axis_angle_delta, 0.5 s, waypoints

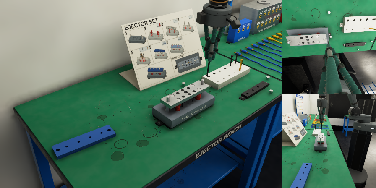R 360 -382 214, 0 0 -100, -35 -94 1, 11. Base. Camera 790 575 722, -13 -82 -56, -99 16 0

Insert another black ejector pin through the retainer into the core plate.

position: 7.5 5.9 -1.1; rotation: 0.66 0.30 0.69 0.1; gripper: 0.0
base: 0.0 0.0 0.0
